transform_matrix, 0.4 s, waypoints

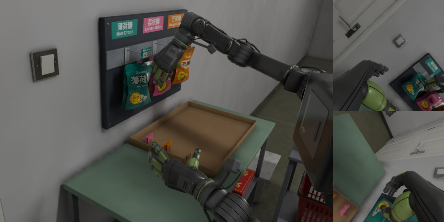R 563 -209 361, 33 -37 -87, 36 90 -25, 28, tips 15 25 124, 24 68 125, 6 68 125, -10 40 66, -21 39 59. L 458 130 289, 23 -97 2, -97 -23 -10, 96, tips 15 12 123, 21 -106 124, 4 -106 125, -13 -107 122, -28 -104 102. Base. Camera 395 786 699, 13 -90 -41, -98 -17 6
right matrix: -0.874 0.359 0.328 0.563 0.231 0.900 -0.370 -0.209 -0.428 -0.247 -0.869 0.361; gripper: 0.028; thumb: 0.015 0.025 0.124; index: 0.024 0.068 0.125; middle: 0.006 0.068 0.125; ring: -0.010 0.040 0.066; little: -0.021 0.039 0.059
left matrix: -0.101 -0.967 0.232 0.458 -0.003 -0.233 -0.972 0.130 0.995 -0.099 0.020 0.289; gripper: 0.096; thumb: 0.015 0.012 0.123; index: 0.021 -0.106 0.124; middle: 0.004 -0.106 0.125; ring: -0.013 -0.107 0.122; little: -0.028 -0.104 0.102
base: 0.000 0.000 0.000

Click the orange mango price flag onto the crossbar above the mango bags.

right matrix: -0.876 -0.096 0.472 0.559 -0.231 0.943 -0.239 -0.240 -0.422 -0.318 -0.849 0.291; little: -0.021 0.040 0.058
left matrix: -0.103 -0.967 0.232 0.458 -0.003 -0.233 -0.972 0.130 0.995 -0.100 0.021 0.289
base: 0.000 -0.001 0.000
